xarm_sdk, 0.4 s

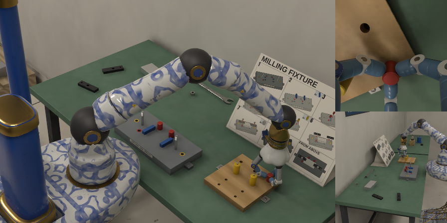R 522 -320 30, 0 1 -100, 50 -87 -1, 15, tips 0 -16 131, 13 7 132, -13 7 131. Base. Camera -577 -969 1196, 56 58 -60, 74 -67 4
arm.set_servo_cartesian([521.9, -320.4, 29.9, -179.6, -0.2, 29.9])
arm.set_gripper_position(89)
arm.move_thumb(0.0, -16.0, 131.2)
arm.move_index(13.3, 7.2, 131.7)
arm.move_middle(-13.5, 7.3, 131.4)
base.move(0.0, 0.0, 0.0)

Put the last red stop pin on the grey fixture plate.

arm.set_servo_cartesian([516.5, -306.7, 66.6, -179.6, -0.2, 32.1])
arm.set_gripper_position(0)
arm.move_thumb(0.0, -12.5, 129.8)
arm.move_index(7.3, 4.2, 128.7)
arm.move_middle(-8.4, 4.3, 128.4)
base.move(0.1, -0.2, 0.0)
